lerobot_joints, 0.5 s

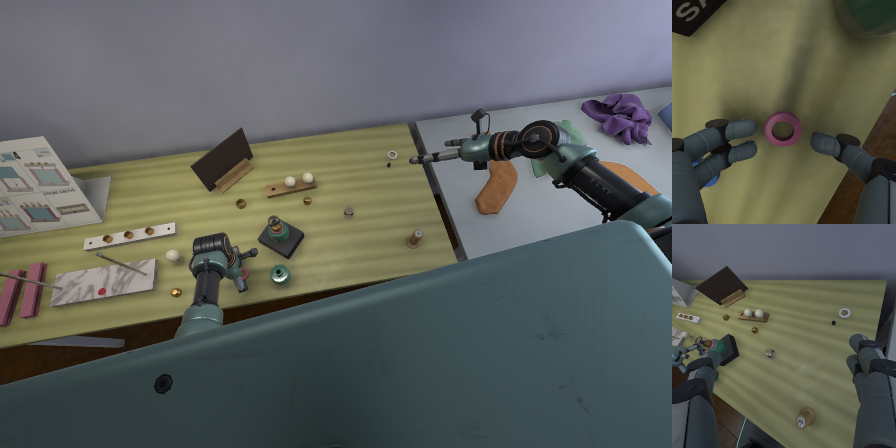R joints -16 59 102 -89 42 -110, 494 -375 318, 56 47 -68, 32 -88 -35, 126, tips 0 -75 146, 12 74 147, -12 74 147. L joints 6 -3 61 -3 -67 9, 413 211 14, 0 0 -100, -99 -13 0, 48, tips 0 33 130, 12 -32 130, -12 -32 130. Torso joints 945. Base. Camera 111 -17 904, 40 -11 -91, -26 -97 0
{"right_j1.pos": -16.2, "right_j2.pos": 59.4, "right_j3.pos": 101.5, "right_j4.pos": -89.3, "right_j5.pos": 41.6, "right_j6.pos": -109.5, "right_grip.pos": 100, "right_thumb_x.pos": 0.0, "right_thumb_y.pos": -74.9, "right_thumb_z.pos": 145.6, "right_index_x.pos": 11.5, "right_index_y.pos": 73.6, "right_index_z.pos": 146.7, "right_middle_x.pos": -11.5, "right_middle_y.pos": 73.6, "right_middle_z.pos": 146.8, "left_j1.pos": 5.8, "left_j2.pos": -3.0, "left_j3.pos": 61.4, "left_j4.pos": -3.4, "left_j5.pos": -67.0, "left_j6.pos": 9.0, "left_grip.pos": 38, "left_thumb_x.pos": 0.0, "left_thumb_y.pos": 32.8, "left_thumb_z.pos": 129.7, "left_index_x.pos": 11.5, "left_index_y.pos": -32.2, "left_index_z.pos": 130.4, "left_middle_x.pos": -11.5, "left_middle_y.pos": -32.2, "left_middle_z.pos": 130.4, "t1.pos": 945.0, "forward.pos": 0.0, "left.pos": 0.0, "turn_left.pos": 0.0}

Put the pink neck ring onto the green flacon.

{"right_j1.pos": -16.2, "right_j2.pos": 59.4, "right_j3.pos": 101.5, "right_j4.pos": -89.3, "right_j5.pos": 41.6, "right_j6.pos": -109.6, "right_grip.pos": 100, "right_thumb_x.pos": 0.0, "right_thumb_y.pos": -74.9, "right_thumb_z.pos": 145.6, "right_index_x.pos": 11.5, "right_index_y.pos": 73.6, "right_index_z.pos": 146.7, "right_middle_x.pos": -11.5, "right_middle_y.pos": 73.6, "right_middle_z.pos": 146.7, "left_j1.pos": 7.1, "left_j2.pos": -2.9, "left_j3.pos": 57.1, "left_j4.pos": -3.3, "left_j5.pos": -64.0, "left_j6.pos": 9.2, "left_grip.pos": 38, "left_thumb_x.pos": 0.0, "left_thumb_y.pos": 32.8, "left_thumb_z.pos": 129.6, "left_index_x.pos": 11.5, "left_index_y.pos": -31.8, "left_index_z.pos": 131.1, "left_middle_x.pos": -11.5, "left_middle_y.pos": -31.8, "left_middle_z.pos": 131.1, "t1.pos": 945.0, "forward.pos": 0.0, "left.pos": 0.0, "turn_left.pos": 0.0}
